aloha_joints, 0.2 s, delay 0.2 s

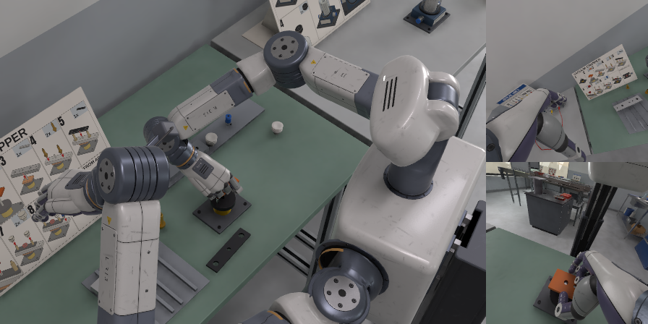R joints 83 15 -111 71 -64 103 73, 457 -137 105, -7 -42 -90, -99 16 0, 25, tips 17 19 107, 17 73 107, 6 44 67, -10 41 60, -22 40 54. L joints 101 65 -43 110 87 -115 40, 432 341 548, 0 0 -100, -100 0 0, 96, tips 15 12 123, 21 -106 124, 4 -106 125, -13 -107 122, -28 -104 102. Torso joints 808. Base. Camera -26 794 1435, 27 -58 -76, -87 -49 6
[1.761, 1.130, -0.748, 1.916, 1.520, -2.013, 0.696, 1.00, 0.015, 0.012, 0.123, 0.021, -0.106, 0.124, 0.004, -0.106, 0.125, -0.013, -0.107, 0.122, -0.028, -0.104, 0.102, 1.455, 0.261, -1.937, 1.244, -1.111, 1.790, 1.266, 0.26, 0.017, 0.019, 0.107, 0.017, 0.073, 0.107, 0.006, 0.044, 0.067, -0.010, 0.041, 0.060, -0.022, 0.040, 0.054, 0.808, 0.000, 0.000, 0.000]

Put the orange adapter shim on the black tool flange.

[1.761, 1.129, -0.748, 1.917, 1.520, -2.014, 0.697, 1.00, 0.015, 0.012, 0.123, 0.021, -0.106, 0.124, 0.004, -0.106, 0.125, -0.013, -0.107, 0.122, -0.028, -0.104, 0.102, 1.420, 0.246, -1.948, 1.209, -1.133, 1.768, 1.245, 0.22, 0.017, 0.021, 0.106, 0.017, 0.070, 0.106, 0.006, 0.044, 0.067, -0.010, 0.042, 0.059, -0.022, 0.040, 0.054, 0.808, 0.000, 0.000, 0.000]
